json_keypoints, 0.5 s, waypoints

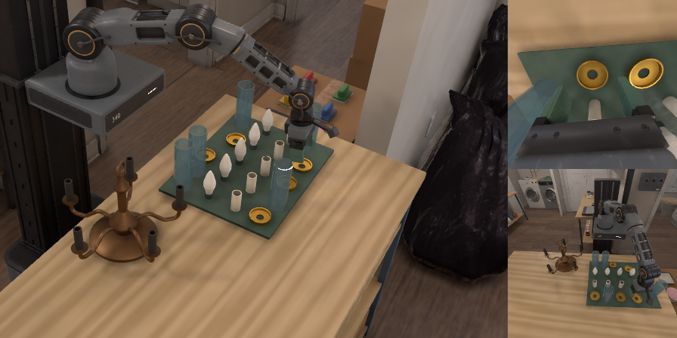R 662 199 73, 14 2 -99, 14 -99 0, 77. Base. Camera 1190 -1239 1259, -33 69 -64, 87 49 9
{"arm": {"points": [645.8, 196.2, 192.2, 655.5, 246.6, 73.4, 668.9, 150.6, 73.3]}, "base": [0.0, 0.0, 0.000]}

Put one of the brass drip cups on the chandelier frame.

{"arm": {"points": [652.0, 195.3, 144.6, 662.3, 246.1, 26.0, 675.6, 150.1, 25.6]}}
